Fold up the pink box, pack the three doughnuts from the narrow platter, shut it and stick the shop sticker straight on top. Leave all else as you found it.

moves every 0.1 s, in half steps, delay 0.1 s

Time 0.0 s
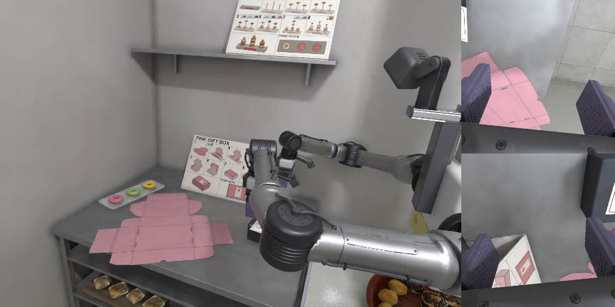C519 R567630535500600500463500407094e643604556 L527612445500600500463500407094e532577364

hold
R500498500 L500498500
R500492500e500492500 L500492500e500492500
R500484500e500484500 L500484500e500484500
R500476500e500474500 L500474500e500474500
R500468500e500468500 L500468500e500468500
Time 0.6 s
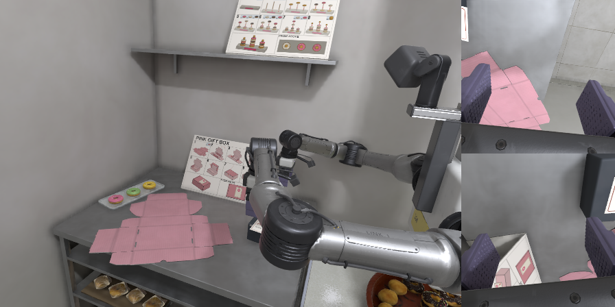C519 R567629535500600500463500407094e643602556 L527610445500600500463500407094e532576364

R500460500e500460500 L500460500e500460500
R499454502e500456500 L500454500e500456500
R499448502e498452499 L500448500e500452500
R500444500e497450501 L500446500e502450501
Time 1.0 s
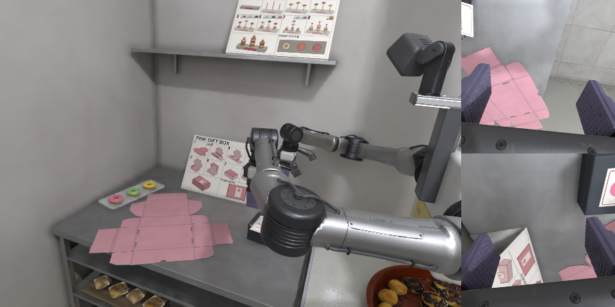C519 R567621535500600500463500407094e643594556 L527602445500600500463500407094e532568364

R500456500e500458500 L500456500e500458500
R500460500e500460500 L500460500e500460500
R501458498e500460500 L500458500e500458500
R500458500e500460500 L499458502e500458500
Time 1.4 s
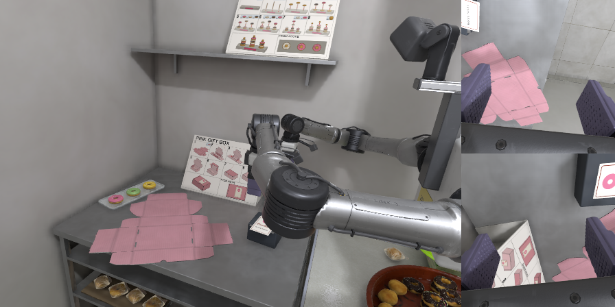C519 R566611535500600500463500407094e643585556 L527593445500600500463500407094e532559364

R500458500e500458500 L500458500e500458500
R500460500e500458500 L500460500e500460500
R500460500e500460500 L500460500e500460500
R500462500e500460500 L500462500e500460500
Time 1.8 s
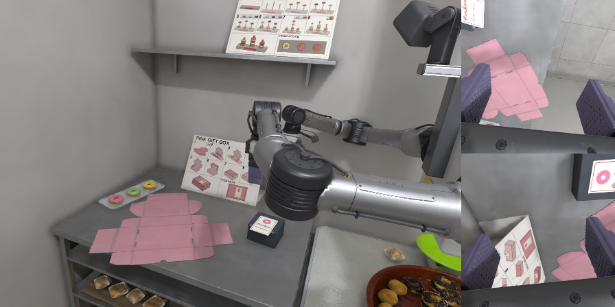C519 R566602535500600500463500407094e643577556 L527584445500600500463500407094e532550364

R500460500e500460500 L500460500e500460500
R500460500e500460500 L500460500e500460500
R500458500e500460500 L500458500e500460500
R500462500e500460500 L500462500e500460500
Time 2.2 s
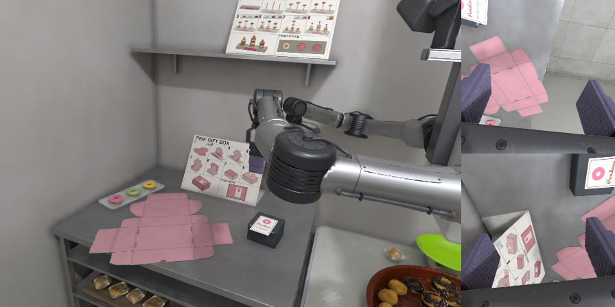C519 R567593535500600500463500407094e643566556 L527575445500600500463500407094e532540364

R500462500e500462500 L500462500e500462500
R500464500e500464500 L500464500e500464500
R500462500e500462500 L500462500e500464500
R500460500e500462500 L500460500e500462500
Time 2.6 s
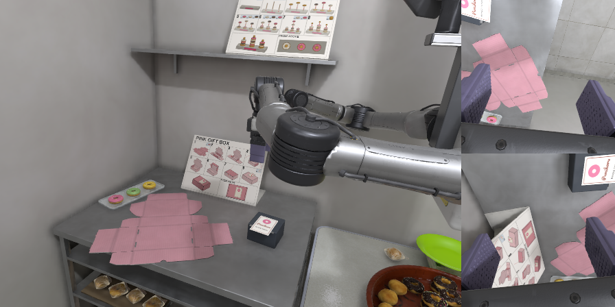C519 R566585535500600500463500407094e643559556 L527567445500600500463500407094e532532364

R500462500e500462500 L500462500e500462500
R500464500e500462500 L500464500e500462500
R500464500e500462500 L500464500e500462500
R500460500e500462500 L500460500e500460500
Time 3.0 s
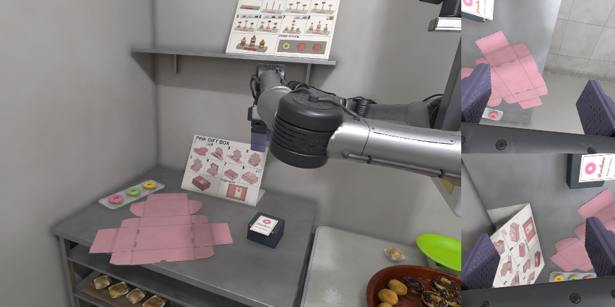C519 R566578535500600500463500407094e643553556 L527560445500600500463500407094e532526364

R500460500e500462500 L500460500e500462500
R500462500e500462500 L500462500e500462500
R500464500e500462500 L500464500e500464500
R500466500e500464500 L500464500e500464500
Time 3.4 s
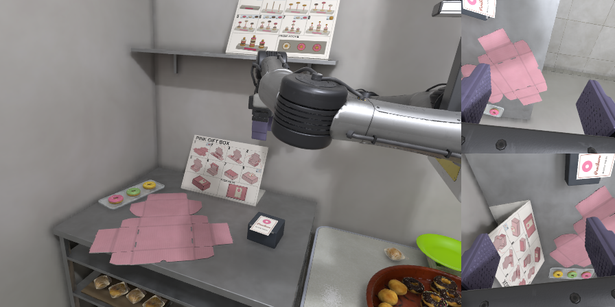C519 R566570535500600500463500407094e643545556 L527552445500600500463500407094e532518364

R500466500e500464500 L500466500e500464500
R500464500e500464500 L500464500e500464500
R500462500e500464500 L500462500e500462500
R500462500e500464500 L500464500e500464500
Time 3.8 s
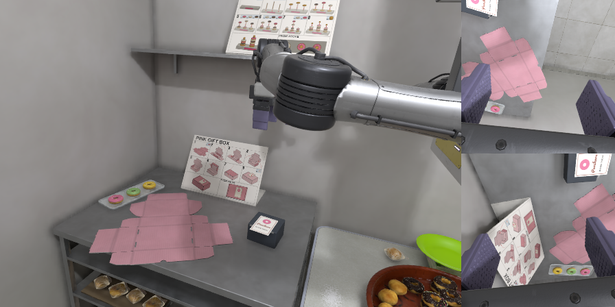C519 R566563535500600500463500407094e643538556 L527545445500600500463500407094e532511364

R500464500e500464500 L500464500e500464500
R500464500e500464500 L500466500e500464500
R495450504e500460500 L498462503e500464500
R496494507500500500500 L496496507
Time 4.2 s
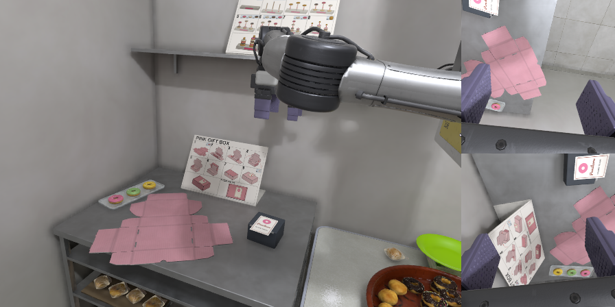C519 R568559534503600499463500407094e643532556 L527538444500600500463500407094e532504364

L497492505
hold
hold
R497494505
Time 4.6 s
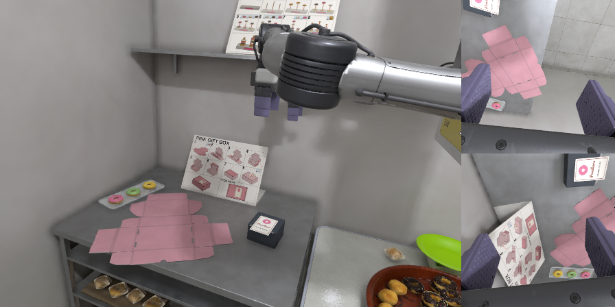C519 R568559534504600499463500407094e643532556 L527538444500600500463500407094e532504364

R498498503500500500500
R497504501
R497510498
R499516495
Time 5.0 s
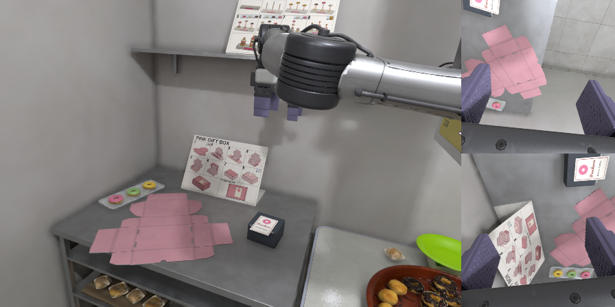C519 R567560535503600499463500407094e643532556 L527538445500600500463500407094e532504364

R499514495
R499506497
hold
hold
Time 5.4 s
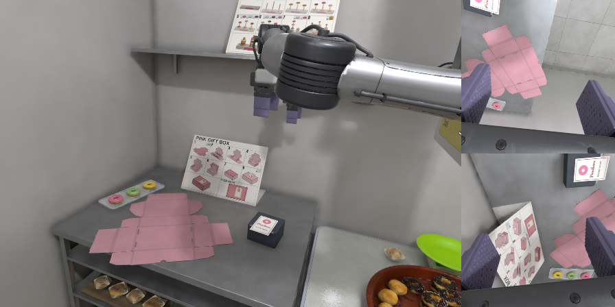C519 R567562534504600499463500407094e642533556 L527538445500600500463500407094e532504364

R501504494500498500497
R514528462500486500500
R529554426500474500500
R538568404499466502500
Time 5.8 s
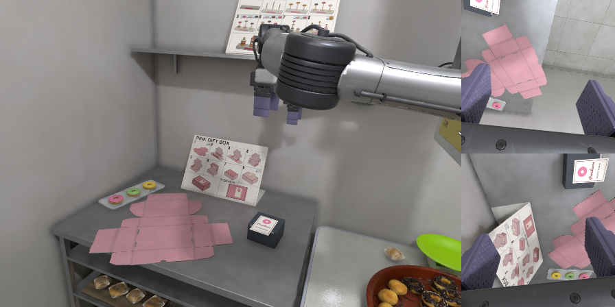C519 R568564531504600499467501406091e643534555 L527538445500600500463500407094e532504364

R538568404499466502500
R538568404500466500500
R536568403498466499500
R536570403497466501500
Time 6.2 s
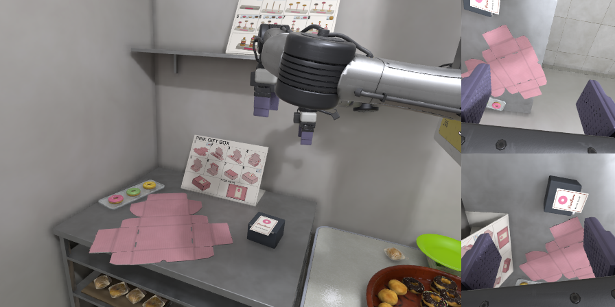C519 R576578512503600500490501401091e644542554 L527538445500600500463500407094e532504364

R538570404499466502500
R538568404500466500500
R536568403500466500500
R536568403497466501500
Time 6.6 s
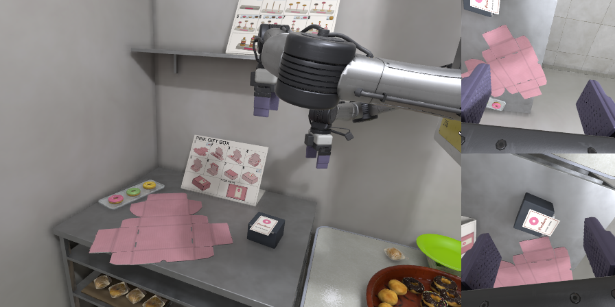C519 R584593492503600501514500401091e641552549 L527538445500600500463500407094e532504364

R538568404497466501500
R538568404499466502500e470550456
R536568403499466502500
R538568404500466500500
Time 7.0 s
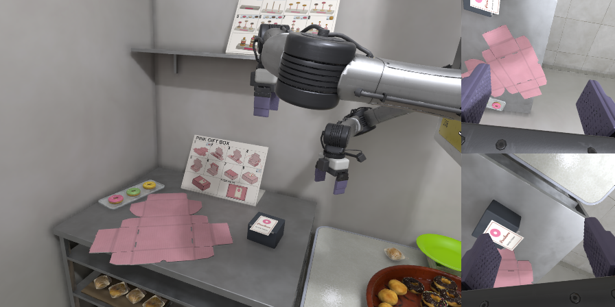C519 R592607472502600500537500407091e636563540 L527538445500600500463500407094e532504364

R538568404500466500500
R538568404500466500500
R534564410499468502500
R522540441497478501500
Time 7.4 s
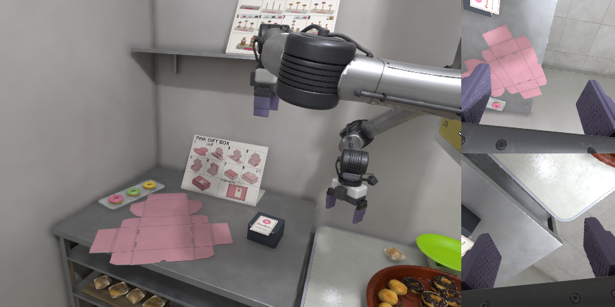C519 R599621452501600501559500419091e630574528 L527538445500600500463500407094e532504364

R509514477
hold
hold
hold
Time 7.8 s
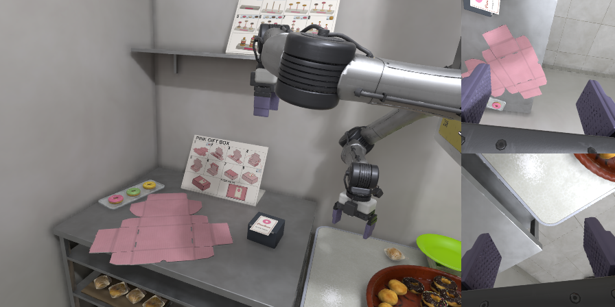C519 R602626445501600500566499425091e628578522 L527537445500600500463500407094e532504364

R499490502e498488499 L500490500e500490500
R499472502e498472499 L500472500e500472500
R499458502e498458499 L500456500e500458500
R500454500e498456499 L500454500e500456500
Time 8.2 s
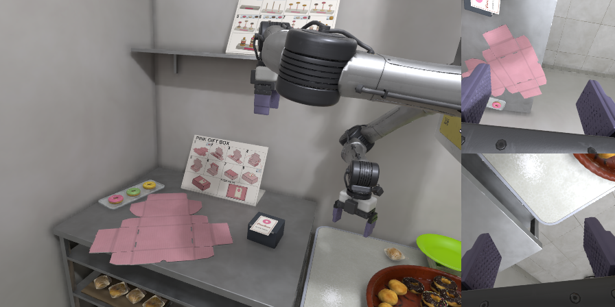C519 R602623445501600500566499425091e628576522 L527535445500600500463500407094e532502364

R500462500e501458498 L500462500e500460500
R500476500e501472498 L500476500e500474500
hold
hold
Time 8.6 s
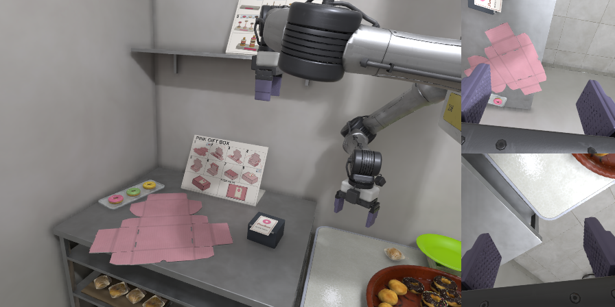C519 R602616445501600500566499425091e628568522 L527527445500600500463500407094e532494364

L500500500
hold
hold
hold
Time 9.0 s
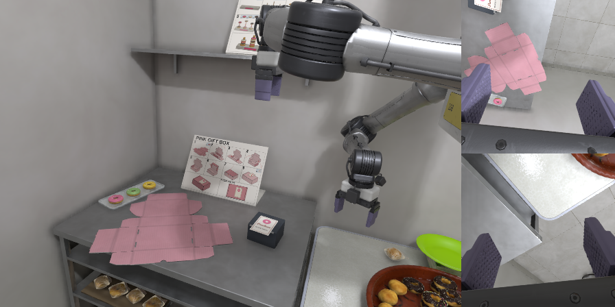C519 R602616445501600500566499425091e628568522 L527527445500600500463500407094e532494364

L500504500
L500512500500502500500
L501520498500506500500
L499528497500508500500e498526496
L499536497500510500500e498536496
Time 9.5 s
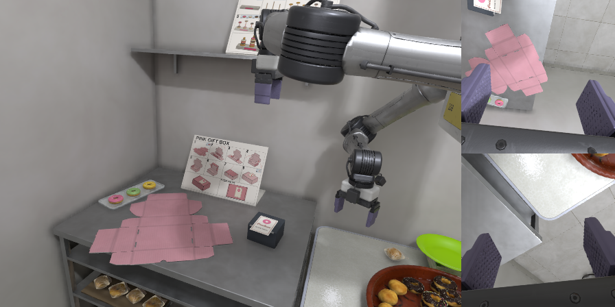C519 R602616445501600500566499425091e628568522 L527530445500600500461500408094e532495364

L502546497500510500500e498542496
L504552498500512500500e499544497
L505558496502514501500e500548496
L508566495502518501500e502558489
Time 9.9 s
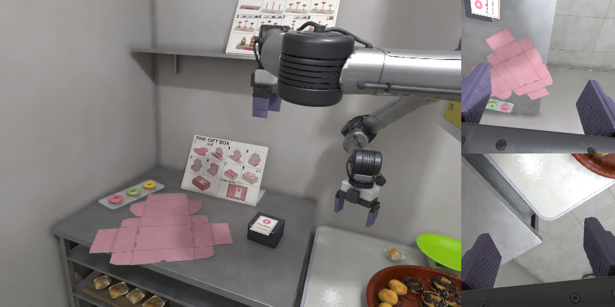C519 R602616445501600500566499425091e629567522 L527540444500600500454500411094e532503363

L511572493502518501500e504558490
L515580491500520500500e506566490
L518582490500520500500e510572487
L522588487503522499500e515580483
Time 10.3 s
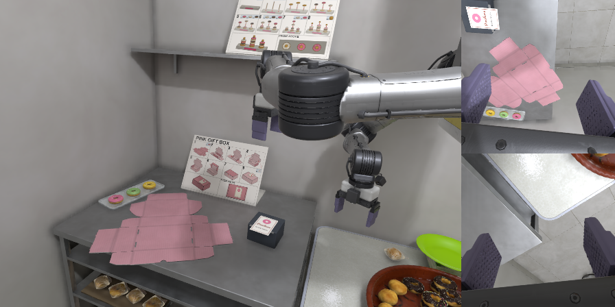C519 R602616445501600500566499425091e628568522 L530555442500600501442500419094e532515361

L527592486503522499500e519582481
L532596482502524501500e523584477
L538598481502524501500e529588476
L544598478502526501500e536588472
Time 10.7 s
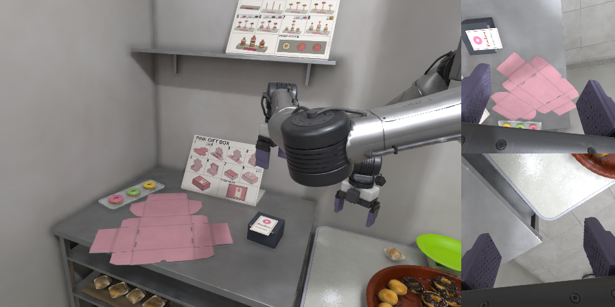C519 R602616445501600500566499425091e628568522 L536574439500600502429501429094e536532358

L548598475503526499500e542588469
L555596475504526500500e549588466
L560596471503526502500e555588463
L566592468503526502500e561584462
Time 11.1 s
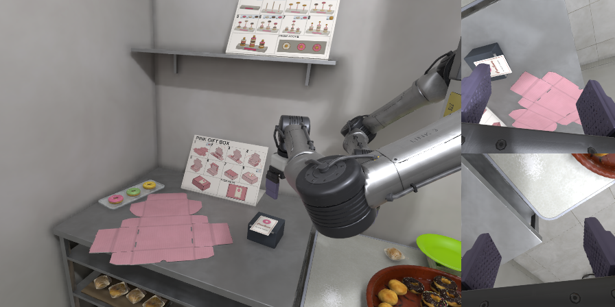C519 R602616445501600500566499425091e628568522 L546594435500600505418503443094e545550352

L570588466503526502500e567580459
L575582461505526503500e572576455
L581576460505526503500e579570452
L583570459505526503500e583564452
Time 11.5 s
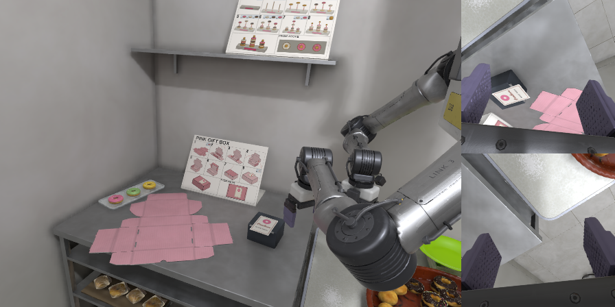C519 R602616445501600500566499425091e628568522 L563613426499600508408502462094e562570341

L584564458503526502500e589558451
L586558454502526504500e592552449
L587550453504524505500e595544448
L587542453503524507500e595534448
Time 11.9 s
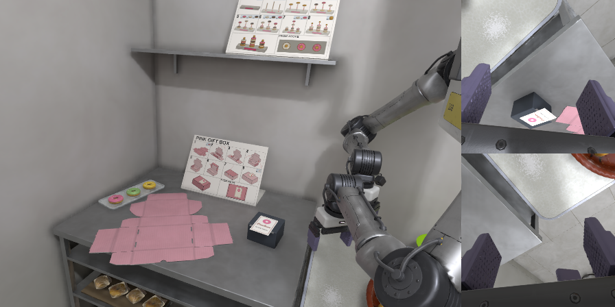C519 R602616445501600500566499425091e628568522 L578624419499599510403501478094e576579334

L586536452501524505500e595526448
L584528451501522505500e598518447
L585522449501522505500e596512446
L582514450499520506500e594506450
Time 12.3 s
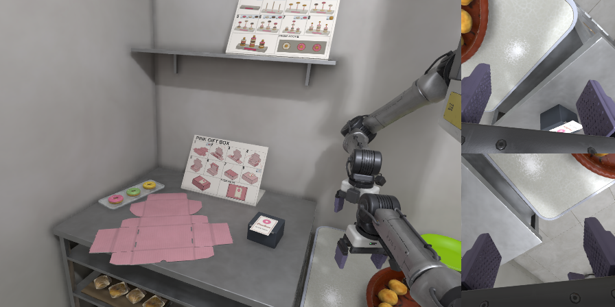C519 R602616445501600500566499425091e628567522 L596631409497599512400497494094e596584323

L582510450499520506500e592498453
L580504450497520505500e590490452
L578500449497518505500e586486454
L575496454496516502500e583482459
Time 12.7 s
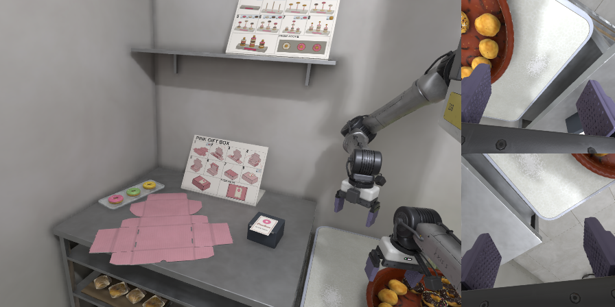C519 R602616445501600500566499425091e628568522 L613632399494599511401493509094e615584313

L574492456496516502500e580478462
L571488457495516501500e573474465
L568486457495514501500e569472467
L562484460495512501500e563470470
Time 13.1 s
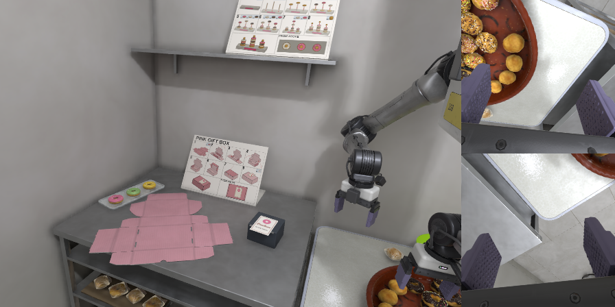C519 R602616445501600500566499425091e628568522 L628631390494599509402492520094e631580305

L557482464495512501500e559468473
L551482466496512500500e552468476
L547482470496510500500e549470478
L543482472496508500500e542472481
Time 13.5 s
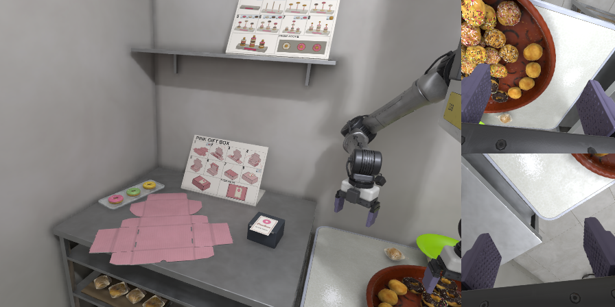C519 R602616445501600500566499425091e628568522 L639627383495600506404493528094e643573299

L538482476496508500500e538472483
L532482478496508500500e533474485
L526484481496506500500e528476489
L522486483497506501500e522480490
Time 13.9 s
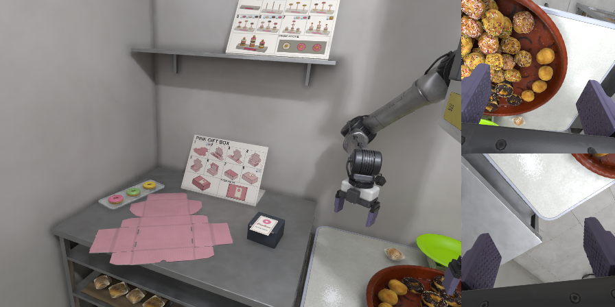C519 R602616445501600500566499425091e628568522 L647623378495600504406494534094e651567295

L517490487497504501500e517484492
L513492489e513488494
L508494495498502499500e509492496
L504498498
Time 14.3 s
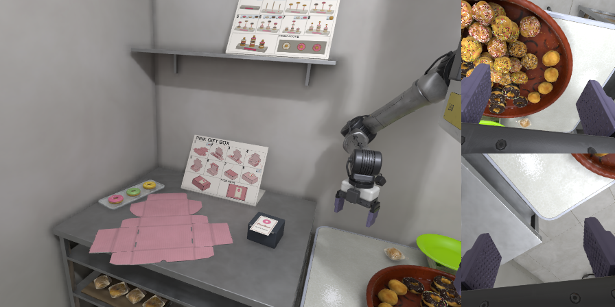C519 R602616445501600500566499425091e628568522 L650621375495600502407495536094e655564293

hold
hold
B501500499
B504500497
B509500493
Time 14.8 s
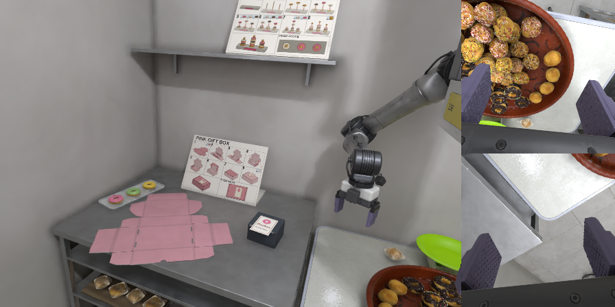C519 R602616445501600500566499425091e628568522 L650621375495600502407495537094e655563293

B515500488
B521500482
B526501478
B532501473
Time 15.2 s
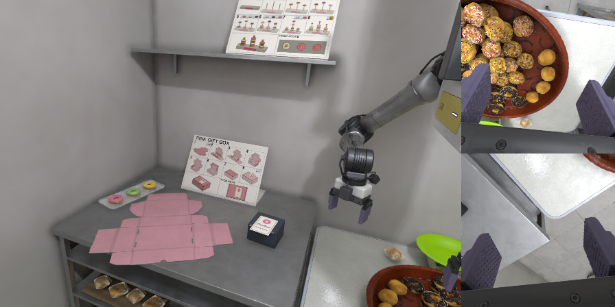C519 R598616450501600500563499422091e627568525 L643621378495600502409495541094e647563295

B537501469
B543503465
B548505462
B552506459
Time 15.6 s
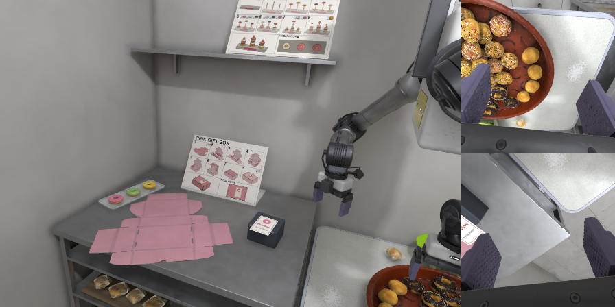C519 R587616460501600500556499417091e623568532 L625621384496600502413495549094e623563302

B557508455
B561511452
B564514449
B567517447
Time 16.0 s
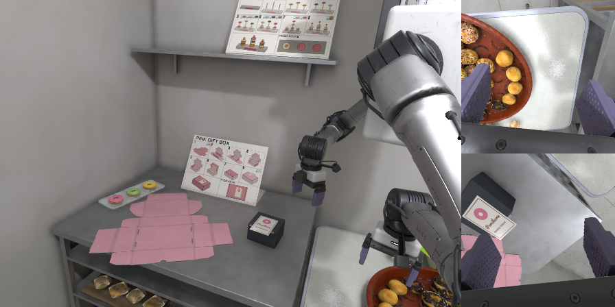C519 R570616475501600500545499411091e616568542 L598621395496600503420495560094e587563313

B570520445
B571523444
B572526442
B572530441
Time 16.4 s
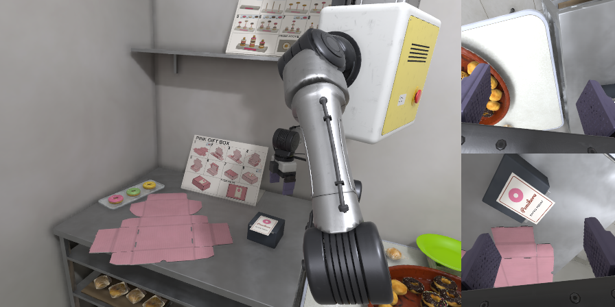C519 R550616492501600499530499405091e607568551 L566621409496600504430495571094e543563329

B571534441
B569537442
B567539442
B565541442
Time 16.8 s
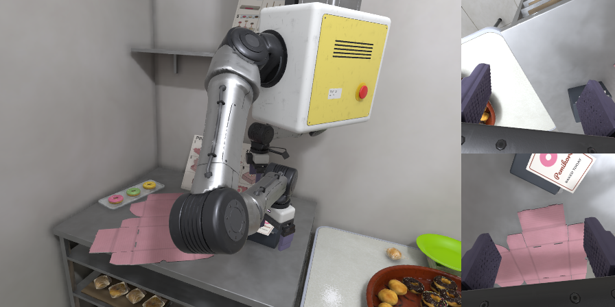C519 R530616509501600499514499401091e596568558 L531621424497600504443495582094e496563350

B561542444
B557543446
B552543448
B548543450
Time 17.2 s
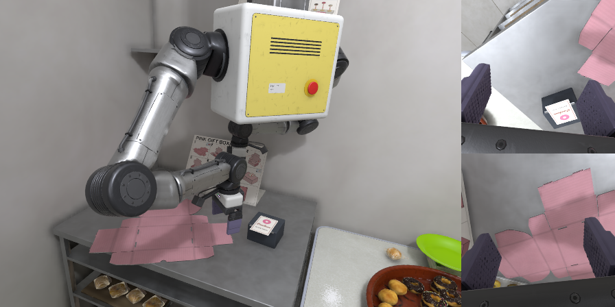C519 R512616524501600499498499400091e585568562 L500621440498600505457495590094e453563373

B544542452
B540540455
B535538459
B530535463
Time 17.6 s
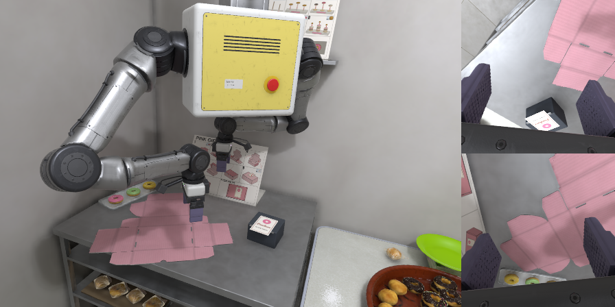C519 R498616534501600499484499401091e575568563 L474621453498600505469495595094e418563394

B525532466
B521529470
R501500498 B518525475
B515520479
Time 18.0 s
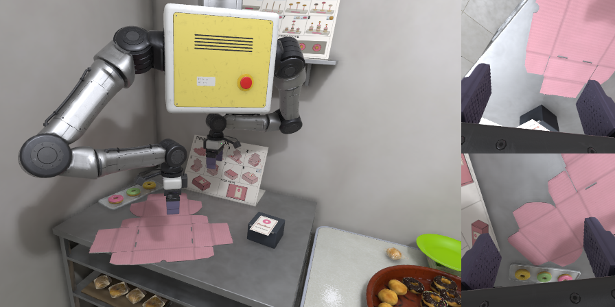C519 R489616540500600499475499403091e568568562 L458621461499600505478495597094e395563409

B511515484
B507511488
B504507493
hold
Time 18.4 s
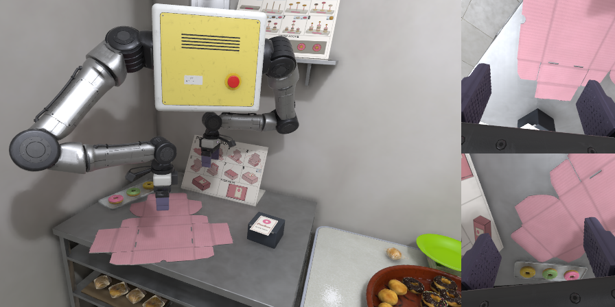C519 R484616543500600499471499404091e564568562 L450621466499600505483495598094e383563418

hold
hold
hold
hold
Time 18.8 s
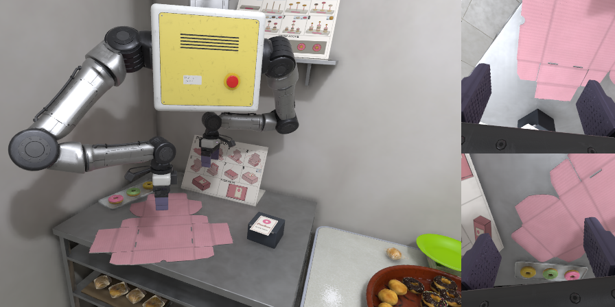C519 R485616543501600499471499404091e564568562 L450621466499600505483495598094e383563418

R481534474500490500500 L500548500
R460568450500480500500 L500596500
R447586433500472500500 L496622500
R450584437502472501500 L497620501
